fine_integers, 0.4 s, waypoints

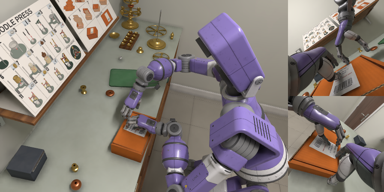R 500 -84 93, 5 -9 -99, 32 95 -6, 75, tips 15 2 124, 21 92 125, 4 92 125, -13 93 121. L 474 4 98, 66 -6 -75, -74 6 -67, 23, tips 15 -30 124, 21 -68 125, 4 -68 125, -13 -69 122. Base. Camera 321 701 1000, 12 -71 -69, -97 -24 8
49971,-8435,9295,4923,30327,-1169,7519,1521,168,12440,2101,9220,12532,378,9155,12511,-1290,9251,12133,47360,403,9773,-17304,18841,-7225,2291,1518,-2991,12373,2054,-6791,12539,413,-6774,12549,-1290,-6860,12185,0,0,0

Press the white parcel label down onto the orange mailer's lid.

49919,-8544,8914,4990,30329,-1425,7604,1591,103,12405,2055,9474,12537,380,9134,12513,-1289,9200,12132,44801,415,9322,-17221,18845,-7081,3809,1413,-1389,12535,2050,-6808,12525,416,-6779,12546,-1286,-6889,12182,7,-7,-1
